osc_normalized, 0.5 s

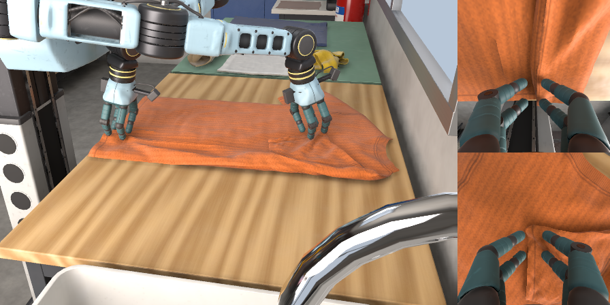R 629 37 873, 24 14 -96, 51 -86 0, 25, tips 19 -20 131, 19 21 131, -19 20 131, -19 -21 132. L 164 -43 870, -19 0 -98, -2 -100 0, 20, tips 18 19 131, 19 -18 131, -19 -17 131, -19 17 131. Base. Camera 611 -975 1335, -16 87 -47, 98 18 -1

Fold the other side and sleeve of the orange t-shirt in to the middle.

[-0.068, 0.108, 0.006, 0.000, 0.000, 0.000, 0.35, 0.000, -0.032, 0.001, 0.000, 0.032, 0.000, 0.000, 0.030, 0.001, 0.000, -0.029, -0.002, 0.002, 0.124, 0.004, 0.000, 0.000, 0.000, 0.36, 0.000, 0.024, 0.001, 0.000, -0.022, 0.001, 0.000, -0.032, 0.000, 0.000, 0.031, 0.000, 0.000, 0.000, 0.000]
